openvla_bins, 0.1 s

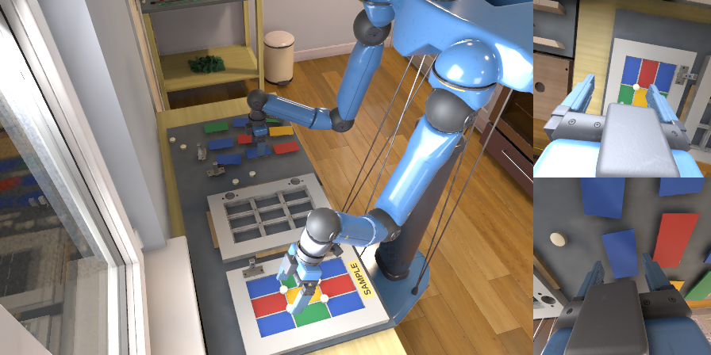R -34 -124 1639, 0 69 72, -31 -69 66, 70. L 57 284 1021, -31 81 50, -28 -58 76, 94. Base. Camera 1152, -1 -69 -72

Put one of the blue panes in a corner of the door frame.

128 130 131 128 128 128 191 128 128 128 128 128 128 255 128 128 128
